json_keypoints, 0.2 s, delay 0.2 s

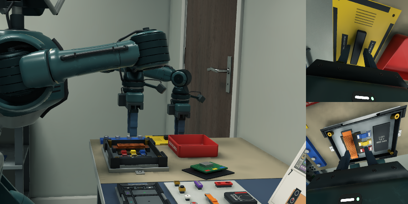R 360 32 85, 0 -1 -100, 0 -100 1, 44. L 566 261 19, 0 1 -100, 1 -100 -1, 40. Base. Camera 160 -1318 371, 19 97 -14, 98 -19 3
{"right": {"points": [360.1, 33.4, 205.2, 359.6, 64.2, 84.9, 359.6, 0.7, 85.4]}, "left": {"points": [566.1, 260.5, 139.1, 566.2, 231.3, 18.9, 565.8, 291.5, 19.4]}, "base": [0.0, 0.0, 0.000]}

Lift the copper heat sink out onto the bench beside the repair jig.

{"right": {"points": [360.1, 55.5, 195.7, 359.8, 86.5, 75.5, 359.8, 22.9, 75.9]}, "left": {"points": [544.5, 260.5, 174.7, 539.1, 220.1, 57.9, 550.6, 278.9, 52.5]}, "base": [-0.1, -0.1, 0.000]}
